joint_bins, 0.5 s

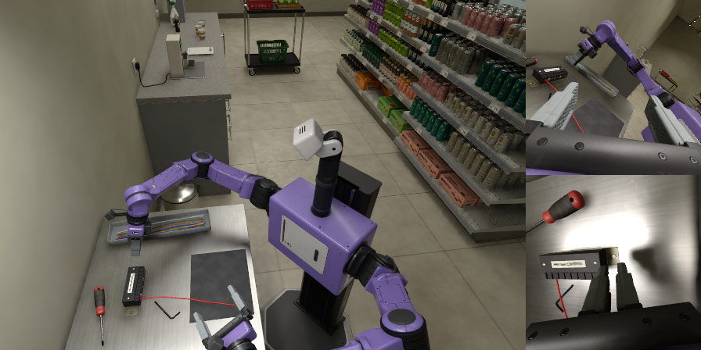R joints 113 76 82 98 63 102 23, 540 -407 102, 32 8 -95, -50 -83 -24, 14. L joints 129 36 50 83 56 -84 129, 513 30 271, -26 -96 -7, -89 21 40, 94. Torso joints 619. Base. Camera 741 411 1044, -55 -55 -63, -71 70 2

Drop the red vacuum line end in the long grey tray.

115 81 131 130 131 104 203 37 128 128 128 128 128 128 128 255 128 128 128 128
